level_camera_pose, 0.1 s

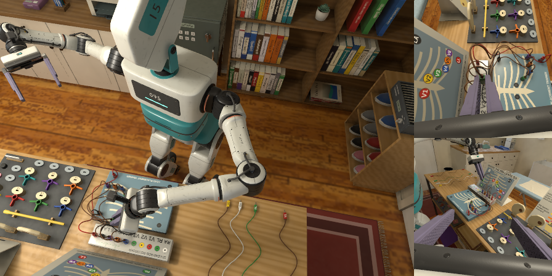R -630 793 711, 50 44 -75, -83 0 -56, 128. L -297 941 255, -57 82 1, 2 0 100, 11. Base. Camera 1145, 2 84 53, 100 -2 0
R343698428550544425417500444128 L426735314443582501502500600011 B500500500

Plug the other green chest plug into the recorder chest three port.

L433740307433575501501500600000
